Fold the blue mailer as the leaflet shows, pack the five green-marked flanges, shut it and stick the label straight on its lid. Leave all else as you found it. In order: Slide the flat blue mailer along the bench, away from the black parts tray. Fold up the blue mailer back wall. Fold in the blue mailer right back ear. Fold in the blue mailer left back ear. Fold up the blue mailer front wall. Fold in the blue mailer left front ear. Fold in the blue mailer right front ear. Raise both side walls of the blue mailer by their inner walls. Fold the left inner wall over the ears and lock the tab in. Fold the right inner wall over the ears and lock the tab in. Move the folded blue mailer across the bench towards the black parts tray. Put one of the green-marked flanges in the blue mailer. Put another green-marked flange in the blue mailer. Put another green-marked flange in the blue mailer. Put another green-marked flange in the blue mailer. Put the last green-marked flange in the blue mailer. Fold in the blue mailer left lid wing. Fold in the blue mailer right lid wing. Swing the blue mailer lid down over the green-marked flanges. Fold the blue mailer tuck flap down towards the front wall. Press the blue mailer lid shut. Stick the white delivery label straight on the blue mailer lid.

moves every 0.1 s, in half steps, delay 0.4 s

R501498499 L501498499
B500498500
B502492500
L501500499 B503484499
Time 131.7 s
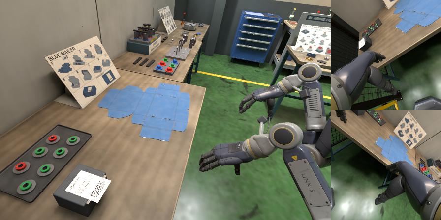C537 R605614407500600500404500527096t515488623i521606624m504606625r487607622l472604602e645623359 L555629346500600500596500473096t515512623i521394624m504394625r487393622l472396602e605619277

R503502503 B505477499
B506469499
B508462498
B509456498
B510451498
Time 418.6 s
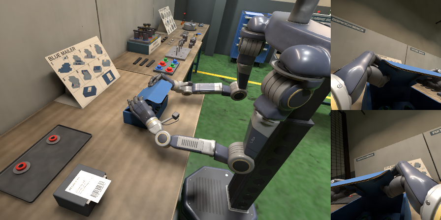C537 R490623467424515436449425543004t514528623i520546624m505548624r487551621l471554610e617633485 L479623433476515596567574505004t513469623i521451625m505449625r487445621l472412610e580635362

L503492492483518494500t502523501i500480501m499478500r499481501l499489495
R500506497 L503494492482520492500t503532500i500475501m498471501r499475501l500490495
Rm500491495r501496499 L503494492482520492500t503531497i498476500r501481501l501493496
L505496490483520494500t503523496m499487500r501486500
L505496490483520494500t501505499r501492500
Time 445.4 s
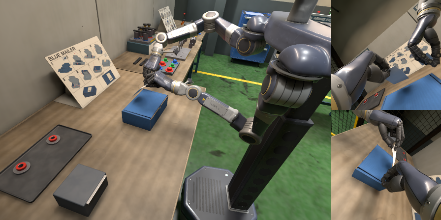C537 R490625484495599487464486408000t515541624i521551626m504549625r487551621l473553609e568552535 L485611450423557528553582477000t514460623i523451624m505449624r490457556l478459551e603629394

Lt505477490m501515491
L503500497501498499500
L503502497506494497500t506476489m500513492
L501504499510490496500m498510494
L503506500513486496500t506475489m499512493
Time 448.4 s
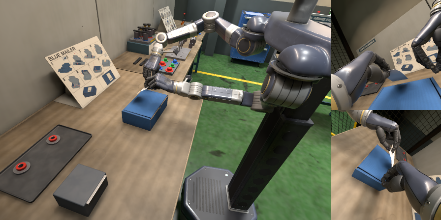C537 R490625484495599487464486408000t515541624i521551626m504549625r487551621l473553609e568552535 L485615450422558524560580500000t513460623i523453623m507448624r490457556l478459551e616607419

hold
Lm499512494e495510491
Lt511474488m497509496
Lm498511494e493512490
Lm500514490
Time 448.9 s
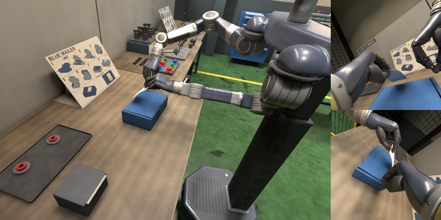C537 R490625484495599487464486408000t515541624i521551626m504549625r487551621l473553609e568552535 L485615450422558524560580500000t514461623i523453623m506449623r490457556l478459551e616610417

Lm500514491e492514488
Lm499512492
Lm499510494
hold
Lm498508495
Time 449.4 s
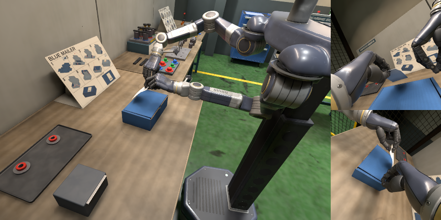C537 R490625484495599487464486408000t515541624i521551626m504549625r487551621l473553609e568552535 L485615450422558524560580500000t515461624i523453623m506449624r490457556l478459551e615612414

Lm497507496
L502500496500504500500
L500504494499508501500t510474487m498509495
L503510492499510501500m499511493
L509516486500510500500
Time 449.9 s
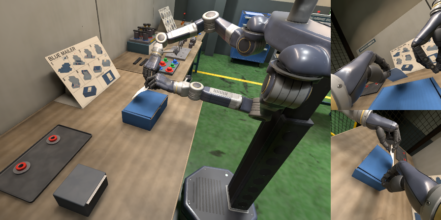C537 R490625484495599487464486408000t515541624i521551626m504549625r487551621l473553609e568552535 L485615450422558524560580500000t516461624i523452623m508450623r490457556l478459551e614614413

L515520489500506500500
L517522489
L519524491m500512493
L519524491
R499500490 L517526492
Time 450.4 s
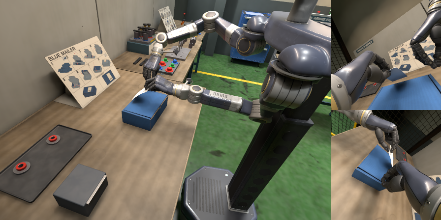C537 R490625484495599487464486408000t515541624i521551626m504549625r487551621l473553609e568552535 L486617449424558529559580495000t516461624i523452623m505450623r490457556l478459551e615616411

R495502477500502500500 L517526492m500510494
R493504466500504500500 L514526492
R492504464500506500500 L514528492t509473487m500511493e489526450
R494502473 L513524493t508473487i495516491m502513491e488522454
R498500486 L510518496t506473487m501510494e491512473
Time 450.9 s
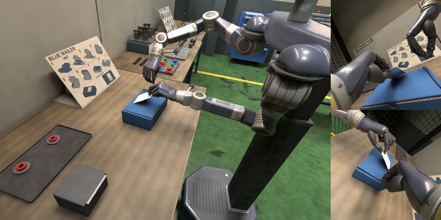C537 R490625483495599487464486408000t515541624i521551626m504549625r487551621l473553609e568552535 L491624447424558529559581495000t517461624i523452623m505451623r490457556l478459551e616623399

L506512497m500503498e496504487
Le499502499
Lt504473487m499502499
R503498497
hold
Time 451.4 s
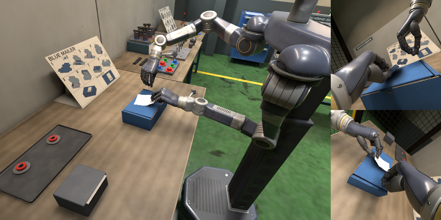C537 R488626476495599487461486409000t515541624i521551626m504549625r487551621l473553609e565552533 L494631446424558529559580495000t520462624i523451624m506454621r490457556l478459551e614628387

L503498497499502501500t503473487m500505497
L503500497497504503500
L503500497494504503500
L502500496493504504500m499503499
L502498496493506504500
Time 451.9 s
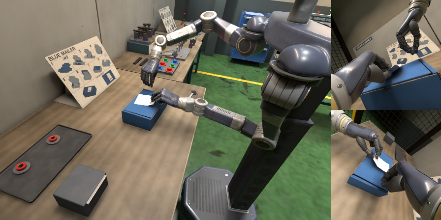C537 R488626476495599487461486409000t515541624i521551626m504549625r487551621l473553609e565552533 L494631446424558529559580495000t520461624i523451624m505452622r490457556l478459551e614628387

L502498496491508502500
L503498497490508504500t503473488m500505497
L503500497490506504500
L500500497493506504500
L500498497494504503500t502473487m499504498
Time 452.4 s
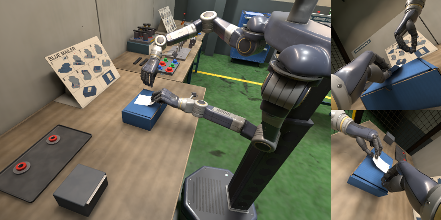C537 R488626476495599487461486409000t515541624i521551626m504549625r487551621l473553609e565552533 L494631446424557529556582487000t519461624i523451624m506452623r490457556l478459551e613629385

L503498497496504501500
L502498496499502501500
hold
Lm500506497
hold
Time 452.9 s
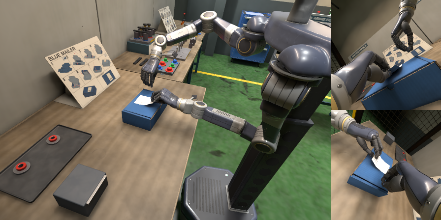C537 R488626476495599487461486409000t515541624i521551626m504549625r487551621l473553609e565552533 L494631446424558529553582477000t519461624i523451624m506452622r490457556l478459551e613630384

R495500486
R486506464 Lt501473487m499504498
R477514440
R468518421
R469522422 Li496516491m500505497
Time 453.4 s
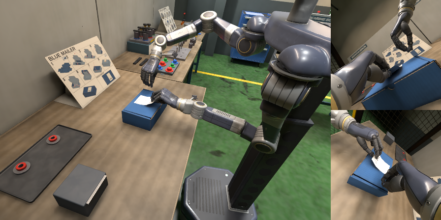C537 R488626476495599487461486409000t515541624i521551626m504549625r487551621l473553609e565552533 L494631446424557529552582476000t519461624i523451624m506452623r490457556l478459551e613630383

R480524445
R490522468
R495522480 Li497515492m500504498
R498520483
R499518487t501508497i499494498m500499499
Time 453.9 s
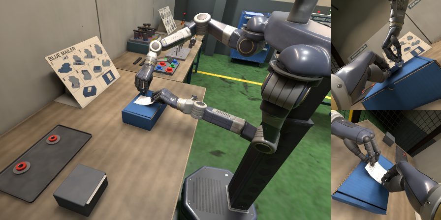C537 R481631461495599487462486409000t515541624i521551626m504549625r487551621l473553609e554555525 L494631445424558529553582476000t518461624i523451624m506452623r490457556l478459551e613630383

R499520490t503519493i499488496m500496498 Lm499504499
Rt504529486i498483492m501493496
hold
Lt501474487i496516491m499505497
hold
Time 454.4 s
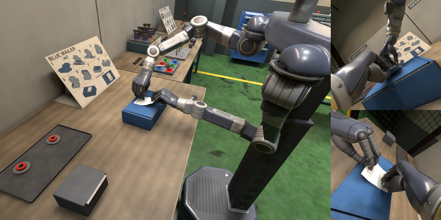C537 R479634455495599487461486409000t515542623i521551626m504549625r487551621l473553609e550557521 L494631446423557529552582476000t518461624i523451624m507451623r490457556l478459551e612630383

Lt500486495i498508496m500503498
L502498496t501500500i501500500m500500501
L502496496t500502500i501499500m500499500
L503494497t500503500i501497500m500497500
L504492496t500503500i500496500m500496500
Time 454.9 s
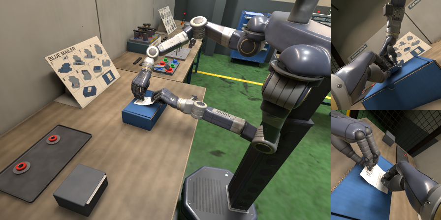C537 R478635454495599486461485409000t514546622i522549625m505549624r487551621l473553609e549558521 L494631446424557529552582476000t517460624i522451624m506451623r490457556l478459551e612630383

L504492496t499507500i500491501m500489501r500501502l500501501
L506492497t497512499i500487501m500486501r500502506l501502505
L506492497t496511499m500489501r500501505l500501504
Lt496509499i500493501m500494501r500501503l500501503
Lt496506499r500500502l500501504
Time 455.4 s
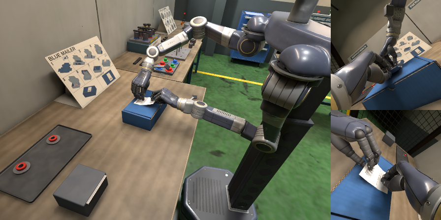C537 R478635454495599486461485409000t514546622i522549625m505549624r487551621l473553609e549558521 L494631445424557529552582476002t518465624i523448624m507448624r490457556l478459551e613629384

Lr500500502l501501504
Lt497502500r500500502l501500504
L509496495r500500502
L512498492t498500500r500500502
L516498491t498499500r500500502
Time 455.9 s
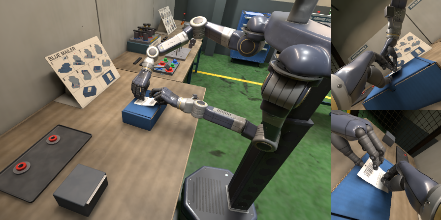C537 R478635454495599486461485409000t514547622i522550625m505549624r487551621l473553609e549558521 L494630445423557529552582476028t516477624i523434625m507434625r490459561l478461556e614629385

L519500491t501496501r500500502
L519500491t502495501
L523500490
L530500488t501498500
L539496483
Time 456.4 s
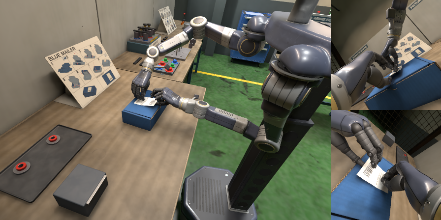C537 R478635454494599486461485409000t514547622i522550625m505549624r487551621l473553609e549558521 L496629444423557530552582476029t513478624i523434626m507434625r490459565l479461560e616629384

L539496483
L530498486
L519500491
L509500495
hold
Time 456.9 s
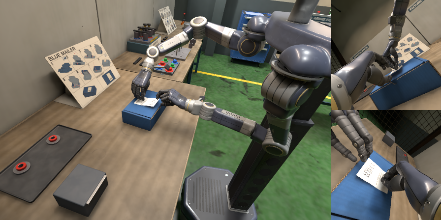C537 R478635454495599486461485409000t514547622i522550625m505549624r487551621l473553609e549558521 L504629442424557530552582476024t515473625i523434626m507434625r490459566l479461560e622627378

hold
hold
hold
L500500500
L499500501
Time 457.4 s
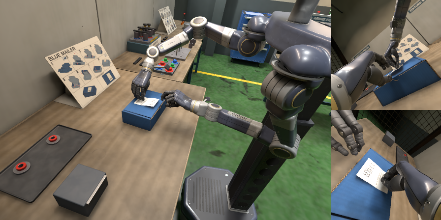C537 R478635454495599486461485409000t514547622i522550625m505549624r487551621l473553609e549558521 L509629440424557529552582476024t515473625i523434626m507434625r490459566l479461560e626626375

hold
L500500500
hold
hold
R510516496 L495496486
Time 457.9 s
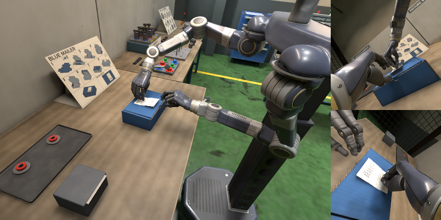C537 R478635454495599486461485409000t514547622i522550625m505549624r487551621l473553609e549558521 L509629440424557529552582476024t515473625i523434626m507434625r490459566l479461560e626626375

R517516495 L491492470
R527514491 L485486451500502497500
R534514487 L480480434500504497500
R539516486 L478478423500504497500
R539516486 L476476418500504497500
R539516486 L474476415500504497500e488502522
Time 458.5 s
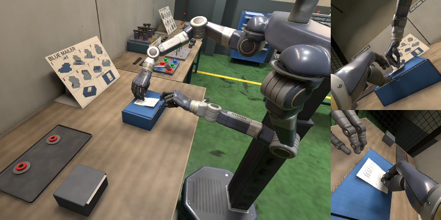C537 R478635454494599486461485409000t514547622i522550625m505549624r487551621l473553609e550558521 L507628437424557529552582476024t515473625i523434626m507434625r490459566l479461560e626626375

R536516489 L472478417502504496500
R536516489 L473478421502504496500
R537516487 L477480428
R537516487 L484484444499502499500
R537518487 L489490464
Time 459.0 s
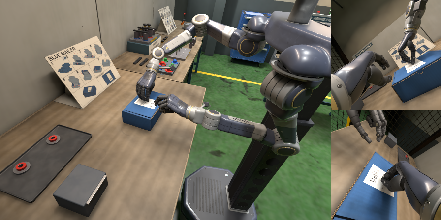C537 R485635451494599486461485409000t514547622i522550625m505549624r487551621l473553609e552555523 L501622417427560532554580474024t515473625i523434626m507434625r490459566l479461560e626625378

R536518489 L495496483
R534518490 L499500493501500499500
R527518494 L501500499
R520518495
hold
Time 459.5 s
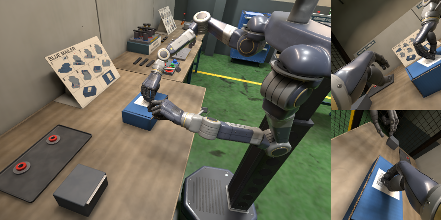C537 R492635448494599486461485409000t514547622i522550625m505549624r487551621l473553609e554552525 L495618400429561534555579473024t515473625i523434626m507434625r490459566l479461560e618629378

hold
R514518498
hold
Re499518501
Re504528507
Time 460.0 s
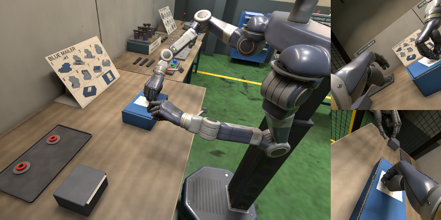C537 R495635447494599486461485409000t514547622i522550625m505549624r487551621l473553609e555551525 L495618400429562535555579473024t515473625i523434626m507434625r490459566l479461560e618629378

Re505536509
Re507540510
Re509542510 Le498500504
R513514499t504518491i498489495m500497498r500502501l499502500e510534507
R513506499t502498499i499503499m499509500r500512501l499510501e507520505
R514494506503502500500t501480502i499520501m499523503r500517501l499520500e510498507
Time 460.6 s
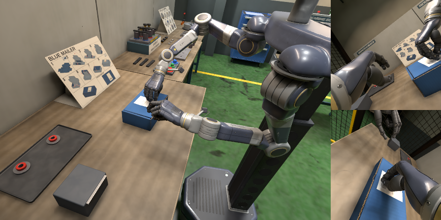C537 R495635447494599486461485409000t514547622i522550625m505549624r487551621l473553609e556555527 L495618400429562535555579473024t515473625i523434626m507434625r490459566l479461560e618629378

R515476516501506501500t501472502i499523500m500519501r500520500l500517500
R524458538499514501500r501512499l501509500
R537454561499522501500t500487501i499509500m500507499r500508499l501507499
R545456581497528503500
R552458591497532503500r500502500
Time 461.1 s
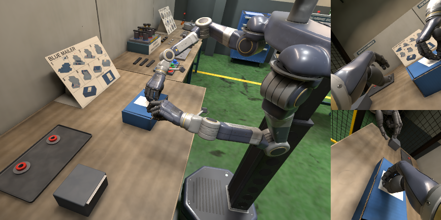C537 R497634448494599487460486410010t515537623i522561626m504564626r487565622l471568610e559560530 L495618400429562535556579473024t515473625i523434626m507434625r490459566l479461560e618629379

R553458596497534503500
R553460596496534501500e626474525
R552460591496534501500e627484514
R549462585499532501500e620490503
R540470567499526501500e594496495
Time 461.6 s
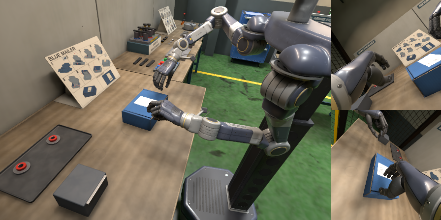C537 R507622469489598487439483422041t515518625i521575626m504575626r487576621l473577609e580546540 L495618400429562535555579473024t515473625i523434626m507434625r490459566l479461560e618629379

R528480545499516501500
R515488525500508500500
hold
hold
hold
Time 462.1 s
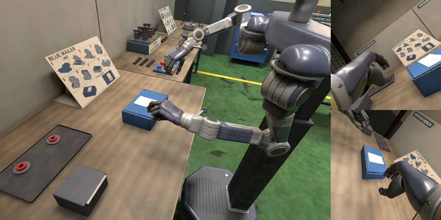C537 R519612491483598488420479443041t515518625i521575626m504575626r488576621l473578609e613542543 L495618400429562535555579473024t515473625i523434626m507434625r490459566l479461560e618629379

hold
hold
hold
R502498496
hold
hold
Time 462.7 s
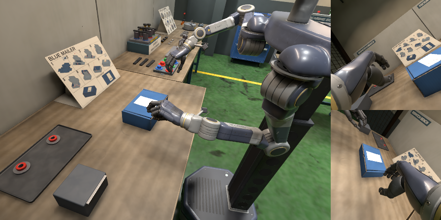C537 R520611494483598488419479445041t515518625i521575626m504575626r488576621l473578609e617541542 L495618400429562535556579473024t515473625i523434626m507434625r490459566l479461560e618629379

hold
hold
hold
hold
hold
hold
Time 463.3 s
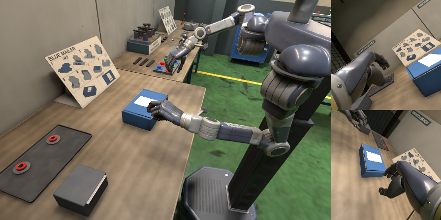C537 R520611493483598488419479445041t515518625i521575626m504575626r488576621l473578609e617541542 L495618400429562535556579473024t515473625i523434626m507434625r490459566l479461560e618629379

hold
hold
hold
hold
